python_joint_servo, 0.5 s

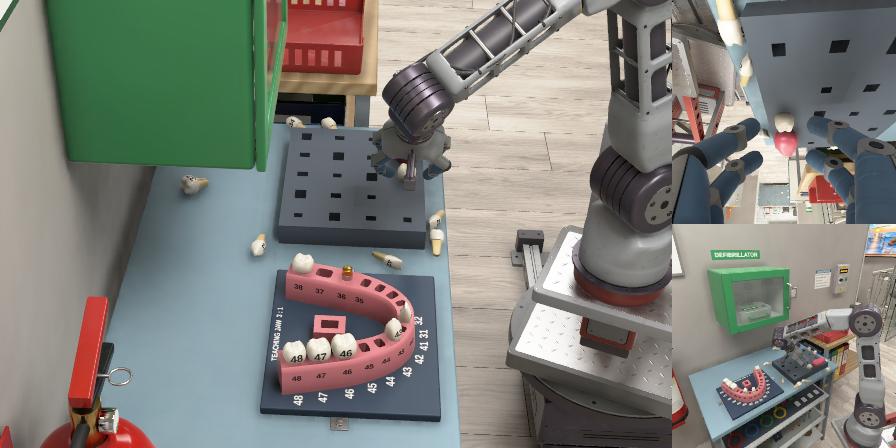R joints 40 8 111 -31 83 40, 521 -336 113, -56 -21 -80, 35 -94 0, 43, tips 18 -30 146, 18 30 146, -18 30 147, -18 -30 147. Torso joints 166. Base. Camera 1925 143 1100, -73 -32 -60, -41 91 3
arm.servo_j([0.690, 0.133, 1.938, -0.548, 1.442, 0.699])
arm.gripper.move(0.043)
arm.move_thumb(0.018, -0.030, 0.146)
arm.move_index(0.018, 0.030, 0.146)
arm.move_middle(-0.018, 0.030, 0.147)
arm.move_ring(-0.018, -0.030, 0.147)
torso.move(0.166)
base.move(0.000, 0.000, 0.000)

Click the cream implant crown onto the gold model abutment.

arm.servo_j([0.831, 0.080, 2.060, -0.635, 1.319, 0.621])
arm.move_thumb(0.018, -0.030, 0.147)
